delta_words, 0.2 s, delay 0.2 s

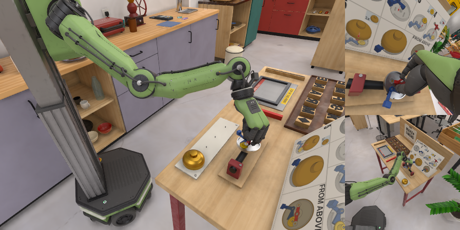R 223 458 449, -6 100 -2, 43 0 -90, 8, tips 16 30 125, 16 63 126, 7 44 67, -10 41 61. Base. Camera 1416, -3 61 79, 100 5 0

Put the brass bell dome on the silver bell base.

R left 4 up 14 tipnear 1 tipleft 1 close 1t500501500i500500500m500500505r500500504 B500500500
